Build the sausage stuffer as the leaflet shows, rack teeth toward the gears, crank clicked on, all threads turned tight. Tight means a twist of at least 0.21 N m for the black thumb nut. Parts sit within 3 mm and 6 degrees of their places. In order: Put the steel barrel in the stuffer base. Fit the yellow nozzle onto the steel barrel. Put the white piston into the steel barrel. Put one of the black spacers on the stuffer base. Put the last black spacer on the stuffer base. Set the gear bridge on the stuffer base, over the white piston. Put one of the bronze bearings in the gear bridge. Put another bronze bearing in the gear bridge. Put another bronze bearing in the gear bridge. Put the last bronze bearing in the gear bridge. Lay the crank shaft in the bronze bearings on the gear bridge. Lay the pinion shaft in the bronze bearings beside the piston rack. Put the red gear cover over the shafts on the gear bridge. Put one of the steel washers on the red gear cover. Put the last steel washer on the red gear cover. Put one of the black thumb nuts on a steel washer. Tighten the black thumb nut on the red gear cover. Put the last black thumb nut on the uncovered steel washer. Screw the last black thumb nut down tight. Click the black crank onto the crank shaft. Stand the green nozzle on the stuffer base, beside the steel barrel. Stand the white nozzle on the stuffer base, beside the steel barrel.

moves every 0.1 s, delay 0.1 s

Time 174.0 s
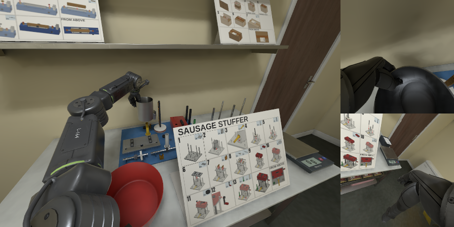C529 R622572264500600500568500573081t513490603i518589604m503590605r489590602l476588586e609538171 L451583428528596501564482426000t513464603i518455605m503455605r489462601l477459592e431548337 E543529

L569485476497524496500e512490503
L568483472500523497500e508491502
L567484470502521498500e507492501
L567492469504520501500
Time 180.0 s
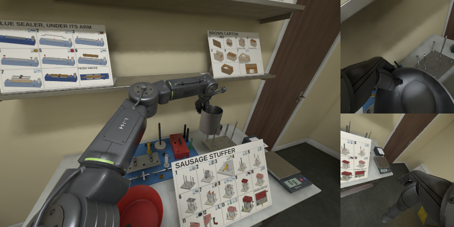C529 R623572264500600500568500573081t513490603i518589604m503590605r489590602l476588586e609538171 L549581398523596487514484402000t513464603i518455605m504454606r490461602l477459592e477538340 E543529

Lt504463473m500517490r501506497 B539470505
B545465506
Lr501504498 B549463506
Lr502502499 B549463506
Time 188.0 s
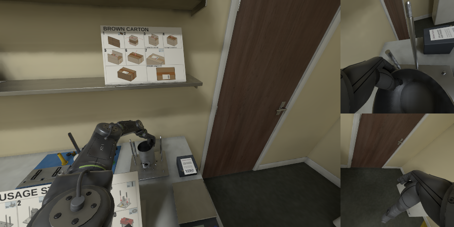C529 R622572264500600500568500573081t513490603i518589604m503590605r489590602l476588586e609538170 L466656405506595468432480429000t512464604i518455605m503455605r489461601l477459592e436576338 E543529

hold
hold
hold
hold
hold
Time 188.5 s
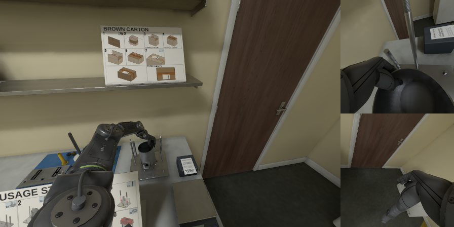C529 R622572264500600500568500573081t513490603i518589604m503590605r489590602l476588586e609538171 L466657405505595469433480429000t512464604i518455605m503455605r489461601l477459592e437577338 E543529

L502496498
hold
hold
L501496497
hold
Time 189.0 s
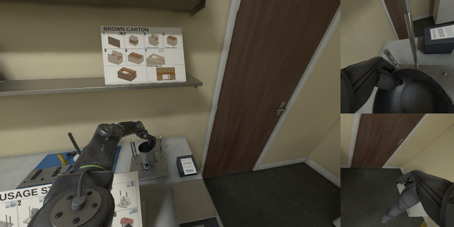C529 R622572264500600500568500573081t513490603i518589604m503590605r489590602l476588586e609538171 L466657406505595469433480429000t512464604i518455605m503455605r489461601l477459592e437577338 E543529

hold
hold
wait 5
L499498499499493503500
L498500500499487505500
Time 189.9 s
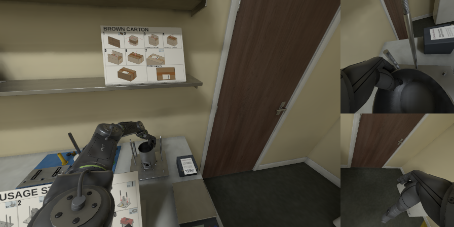C529 R622572264500600500568500573081t513490603i518589604m503590605r489590602l476588586e609538171 L466657405505595469433480429000t513464604i518455605m503455605r489461601l477459592e436577338 E543529

L499499500500487504500
L500498499500492503500
L500497499
hold
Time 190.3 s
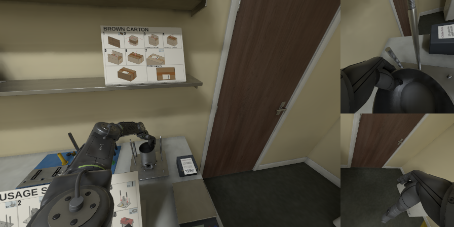C529 R622572264500600500568500573081t513490603i518589604m503590605r489590602l476588586e609538171 L466657406506595470443478421000t513464604i518455605m503455605r489461601l477459592e434575338 E543529

hold
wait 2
L500498497
L500500497
L500502497
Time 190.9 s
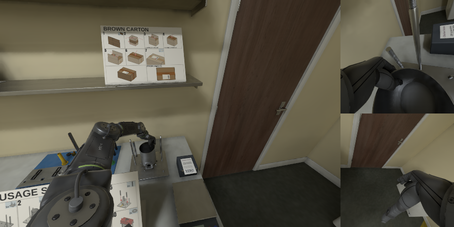C529 R622572264500600500568500573081t513490603i518589604m503590605r489590602l476588586e609538171 L466657406505595470443478420000t513464604i518455605m503455605r489461601l477459592e434575338 E543529

L501504498499500501500
L501504498
L501504498
L500504498
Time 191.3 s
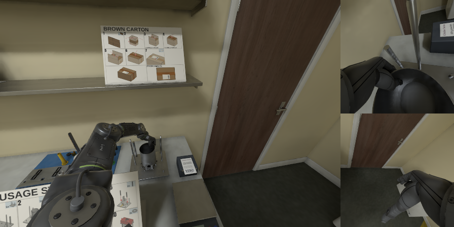C529 R622572264500600500568500573081t513490603i518589604m503590605r489590602l476588586e609538171 L466659406505595470443478421000t513464604i518455605m503455605r489461601l477459592e435576338 E543529

L500504498
L500504498
L500504498
L500503498
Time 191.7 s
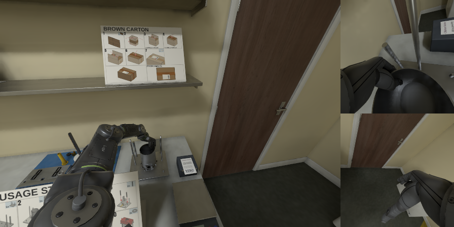C529 R622572264500600500568500573081t513490603i518589604m503590605r489590602l476588586e609538171 L466662406505595470443478421000t513464604i518455605m503455605r489461601l477459592e437578338 E543529

hold
L500499498
hold
Li498524485r501502499
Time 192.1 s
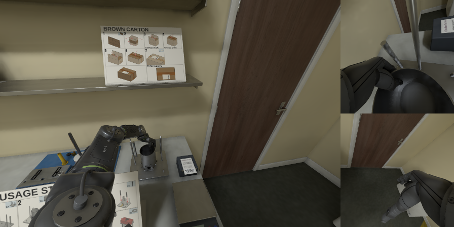C529 R622572264500600500568500573081t513490603i518589604m503590605r489590602l476588586e609538171 L466663406505595470444478421000t513464604i518455605m503455605r489461601l477459592e438579338 E543529

hold
hold
hold
hold
hold
hold
hold
L500497499
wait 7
L500499498500500500500t504470482i498518490m501514491r500502499
Lt501489496i499507498m500505498r500501500
Lt500501500i500499500m500499500r500499500
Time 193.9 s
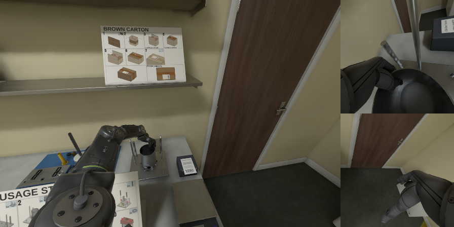C529 R622572264500600500568500573081t513490603i518589604m503590605r489590602l476588586e609538171 L466663406505595470444478420000t513464604i518456605m503455605r490461601l477459592e438579338 E543529

Li500499500m500498500r500498500l500498500
Lt500501500i500499500m500498500r500498500l500497500
Lt500501500i500498500m500497500r500497500l500497500
Lt500506500i500494500m500495500r500492500l500493500
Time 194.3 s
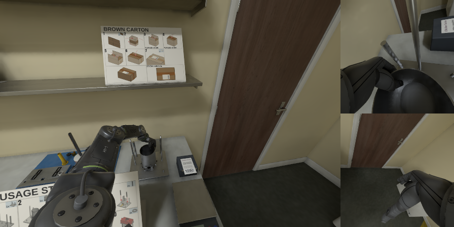C529 R622572264500600500568500573081t513490603i518589604m503590605r489590602l476588586e609538171 L466663406505595470444478421001t513467604i518453605m503453605r490459601l477457592e438579339 E543529

Lt500513499i500487499m500490500r500487500l500484500
Lt500511500i500490500r500490500l499487500
Li500495500m500494500r500490501l500491500
Ll500496500
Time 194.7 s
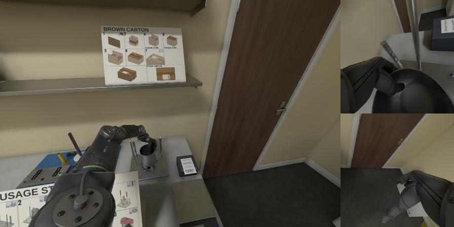C529 R622572264500600500568500573081t513490603i518589604m503590605r489590602l476588586e609538171 L466663406505595470444478421021t513477604i518443605m503445605r490448601l477444592e438580339 E543529

hold
Ll500499500
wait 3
Lt500499500
L499499499
hold
hold
L500499499
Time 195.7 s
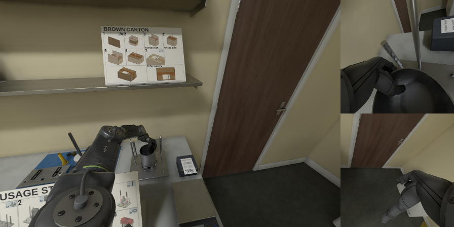C529 R622572264500600500568500573081t513490603i518589604m503590605r489590602l476588586e609538171 L466663406505595470444478421024t513479604i518443605m503442605r490442602l477440592e438580339 E543529

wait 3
Ri499500500m500494500r500499500
Ri498500500m500472495r500483501l501493503
Ri496500500m501453477r501456489l503469505
Ri496500500m502457464r502447464l506449488
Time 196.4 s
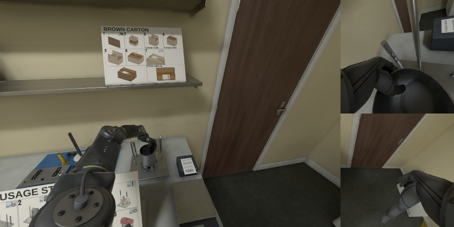C529 R622572264500600500568500573077t513490603i516589604m503570603r490579603l477583588e609538171 L466663406505595470444478421024t513479604i518443605m503442605r490442602l477440592e438580339 E543529

Rm502477467r502465456l505455464
Rm501493482r501488469l505478461
Rm500498493l501497477
Rm500500495l500501493
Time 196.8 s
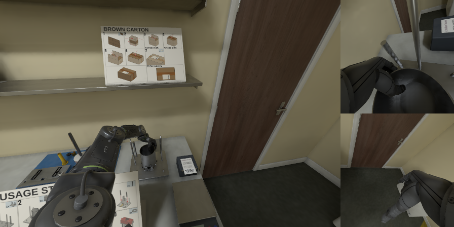C529 R622572264500600500568500573060t513489603i513588604m505537566r491533560l483532554e609538171 L466663406505595470444478421024t513479604i518443605m503442605r490442602l477440592e438580339 E543529

Rt500502501i500497501r500500496l500500497 L500497499
Rt500508501i500492501 L500490498
Rt500511501i500488501l500500499 L500480497
Rt500512501i500490500 L500466497
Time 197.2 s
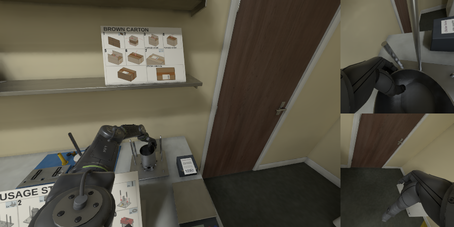C529 R622572264500600500568500573053t513493604i513581606m505537562r491533556l482532550e609538171 L466662406505595470444478421024t513479604i518443605m503442605r490442602l477440592e438579339 E543529

L502455498
Ri500494499 L507449502502499499500
Rt500503498i500491499 L515446507504497499500
Rt500507499i500496500 L526447514505495499500
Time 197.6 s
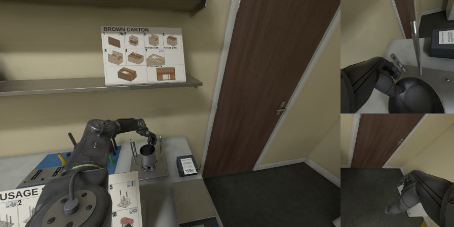C529 R622572264500600500568500573037t513504605i513571605m505537562r491533556l482533550e609538171 L467648407505596471444479420024t513479604i518443605m503442605r490442602l477440592e431571338 E543529

Rt500510500i500496500 L537449519507495499500
Rt500510500i501488499m500500499l500500499 L545451519507496501500e519480510
Rt499500500i500498500m500499500l500501500 L551452513507499502500
Rt500502500i500497500l500500501 L552452499506500504500
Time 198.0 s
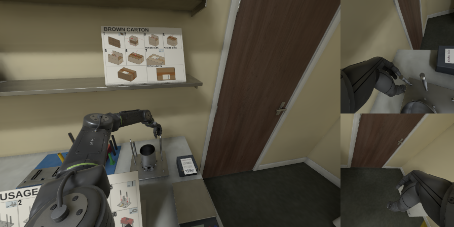C529 R622573264500600500568500573022t513514605i513561605m505537562r491533555l482533550e609538171 L479632413507597478448484416024t513479604i518443605m503442605r490442602l477440592e432565339 E543529

Rt499500500i499505501m500500501l500500501 L549453484506501504500
Rt500501500i499502500 L543454468507501503500
L538456457508502502500
L533456451508502500500
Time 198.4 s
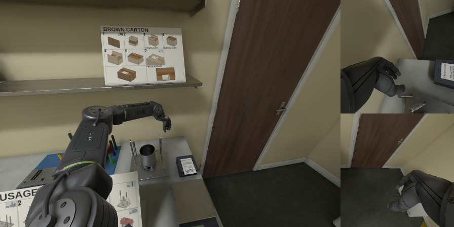C529 R622573264500600500568500573024t512514605i513564606m505537563r491533555l482533550e608538171 L494618408502599485448488415024t513479604i518443605m503442605r490442602l477440592e433558339 E543529

L530457448508504500500
L529457447507507500500
L528456447505510501500e491489494
L528456447503512501500
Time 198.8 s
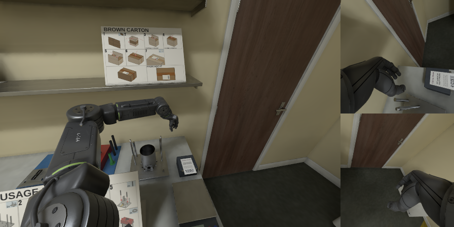C529 R622573264500600500568500573024t513514605i512564605m505537563r491533555l482533550e609538171 L504604393501600495444496417024t513479604i518443605m503442605r490442602l477440592e427555336 E543529

L527456446502514502500
L526456446501513502500
L525456446500511502500
L525456446500507501500
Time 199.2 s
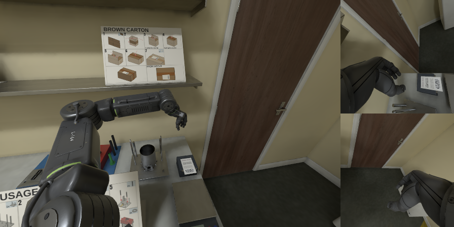C529 R622573264500600500568500573024t513514605i512564605m505537563r491533555l482533550e609538171 L513590376499600498433498426024t513479604i518443605m503442605r490442602l477440592e426551335 E543529

L525457448501503500500e515478503
L522461453501500499500e516476502
L518468461501498499500
L511479474500498499500
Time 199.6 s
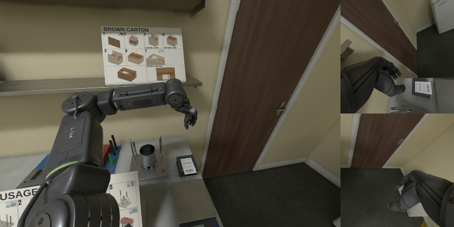C529 R622572264500600500568500573024t513514605i512564605m505537563r491533555l482533550e608538171 L521576360499600500431499428024t513479604i518443605m503442605r490442602l477440592e430545336 E543529

hold
L502496494
hold
hold
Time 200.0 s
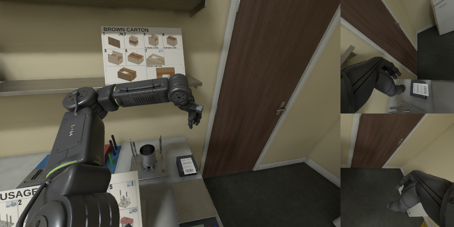C529 R622572264500600500568500573024t513514605i512564605m505537563r491533555l482533550e608538171 L523572356500600500432500427024t513479604i518443605m503442605r490442602l477440592e432541336 E543529

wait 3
R500499498
hold
R500500498
R500500498
hold
hold
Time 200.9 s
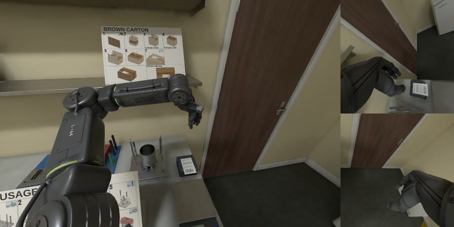C529 R623572264500600500568500573024t513514605i512564605m505537563r491533555l482533550e608538171 L523572356500600500432500427024t513479604i518443605m503442605r490442602l477440592e432541336 E543529

hold
B498502502
B491508510
L497499499 B481517522
B470526534
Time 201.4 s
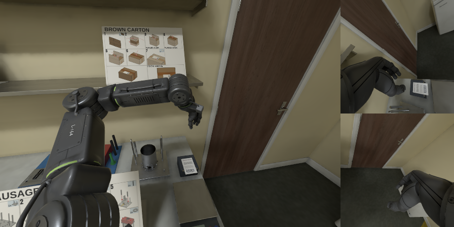C529 R622573264499600500568501573024t513514605i512564605m505537563r491533555l482533550e606538171 L523573355499600500432499427024t513479604i518443605m503442605r490442602l477440592e430541336 E543529

B462533543
B456538549
B454540551
B455538549
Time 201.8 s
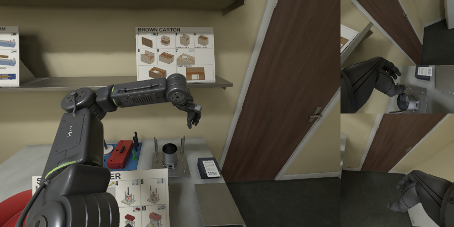C529 R622572263500600500568500573024t513514605i512564605m505537563r491533555l482533550e608538170 L522572355500600500432500427024t513479604i518443605m503442605r490442602l477440592e431541335 E543529

B460534545
B467529538
B476521527
B487512515
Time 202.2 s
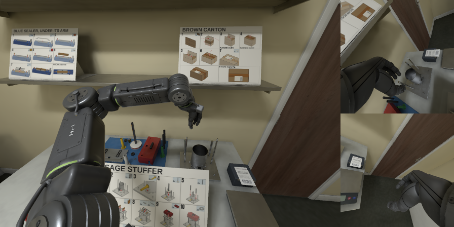C529 R623572264500600500568500573024t513514605i512564605m505537563r491533555l482533550e610538171 L524572355500600500432500427024t513479604i518443605m503442605r490442602l477440592e434541336 E543529

B495507508
B494512511
B487523521
B480535533
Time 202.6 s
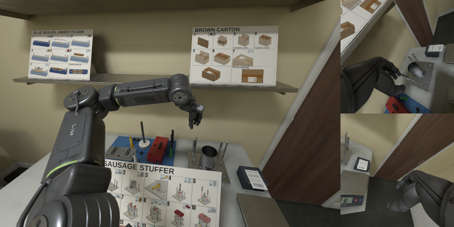C529 R623573264499600500568501573024t513514605i512564605m505537563r491533555l482533550e607539172 L524572356499600500432500427024t513479604i518443605m503442605r490442602l477440592e431541337 E543529

B474545542
B470551548
B469552549
B470550548
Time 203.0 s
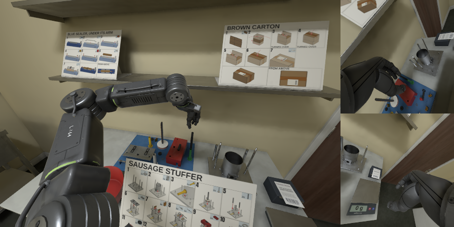C529 R621572264500600500568500573024t513514605i512564605m505537563r491533555l482533550e608538171 L522572356500600500432500427024t513479604i518443605m503442605r490442602l477440592e431542336 E543529

B473545543
B479537535
B485526525
B492514514
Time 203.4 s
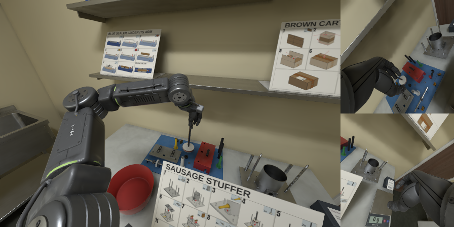C529 R623572263500600500568500573024t513514605i512564605m505537563r491533555l482533550e610539170 L524572355500600500432500427024t513479604i518443605m503442605r490442602l477440592e434541336 E543529

B497508508
B498514512
B495526523
B491539534
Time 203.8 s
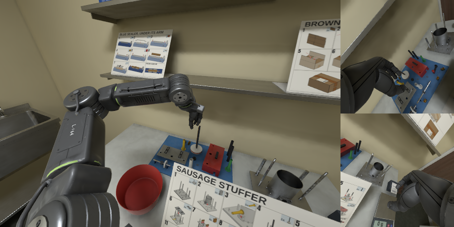C529 R623573264499600500568501573024t513514605i512564605m505537563r491533555l482533550e607539172 L524572356499600500432500427024t513479604i518443605m503442605r490442602l477440592e431541338 E543529

B488548542
B487555548
B486557550
B487555548
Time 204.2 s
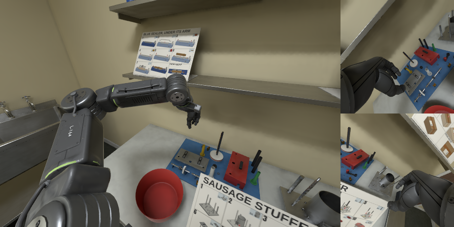C529 R622572264500600500568500573024t513514605i512564605m505537563r491533555l482533550e608538171 L522573356500600500432500427024t513479604i518443605m503442605r490442602l477440592e431542336 E543529

B488549544
B490541537
B493531527
B496518516
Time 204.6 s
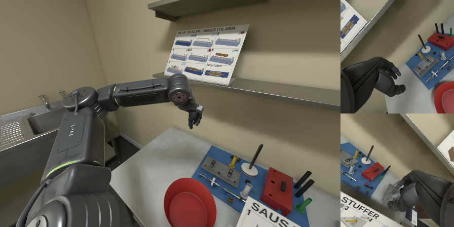C529 R623572263500600500568500573024t513514605i512564605m505537563r491533555l482533550e609538170 L524573355500600500432500427024t513479604i518443605m503442605r490442602l477440592e433541335 E543529

B499508508
B501511509
B502523518
B503536529
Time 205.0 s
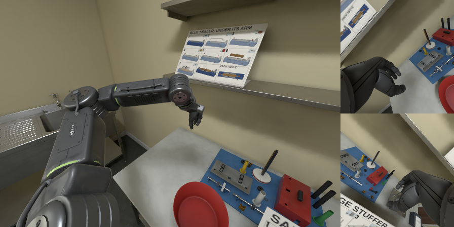C529 R623573264499600500568500573024t513514605i512564605m505537563r491533555l482533550e608539171 L524572355500600500432500427024t513479604i518443605m503442605r490442602l477440592e433541337 E543529

B503546538
B503553544
B503557546
B503557546
